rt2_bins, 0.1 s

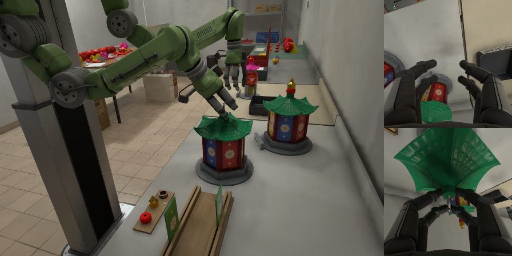R 566 -9 199, 46 34 -82, -58 81 1, 21, tips 18 -17 147, 18 20 146, -18 5 143, -18 -6 143. L 534 325 181, 7 -2 -100, 26 97 0, 44, tips 18 30 147, 18 -30 146, -18 -30 147, -18 30 147. Base. Camera 704 -679 473, -32 84 -43, 94 33 -6

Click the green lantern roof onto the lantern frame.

0 128 128 128 128 128 128 211 128 128 128 128 128 128 128 128 128 128 128 128 128 128 128 128 128 128 166 128 128 128 128 128 128 128 128 128 128 128 128 128 128 128
